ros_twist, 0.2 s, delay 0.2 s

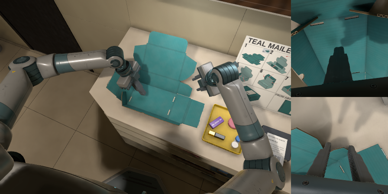R 649 -229 96, 32 28 -90, -70 -57 -43, 40. L 572 21 45, -5 -37 -93, 99 -15 0, 0. Base. Camera 145 -192 934, 41 19 -89, 27 -96 -9

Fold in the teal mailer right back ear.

right_twist: {linear: {x: -0.002, y: 0.000, z: -0.001}, angular: {x: 0.00, y: 0.00, z: 0.00}}
right_gripper: {position: 0.040}
left_twist: {linear: {x: 0.000, y: 0.000, z: 0.000}, angular: {x: 0.00, y: 0.00, z: 0.00}}
left_gripper: {position: 0.000}
cmd_vel: {linear: {x: 0.000, y: 0.000}, angular: {z: 0.00}}
